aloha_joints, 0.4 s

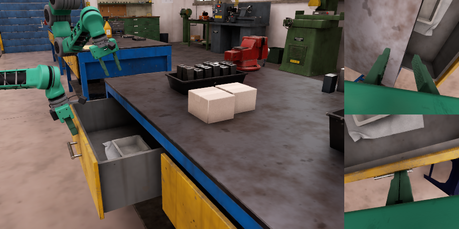R joints -21 -29 49 76 159 102 105, 391 -38 154, 12 24 -96, 91 -42 0, 0. L joints -11 -58 67 109 101 148 99, 299 245 338, 12 27 -96, -40 -87 -30, 50. Torso joints 208. Base. Camera 1286 -553 603, -59 72 -36, 78 63 -1
[-0.198, -1.020, 1.177, 1.900, 1.770, 2.585, 1.723, 0.48, -0.372, -0.507, 0.857, 1.329, 2.770, 1.785, 1.827, 0.00, 0.208, 0.000, 0.000, 0.000]

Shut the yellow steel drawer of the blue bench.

[-0.194, -1.018, 1.180, 1.895, 1.768, 2.584, 1.719, 0.48, -0.501, -0.228, 0.762, 1.130, 2.832, 1.670, 2.000, 0.00, 0.208, 0.000, 0.000, 0.000]
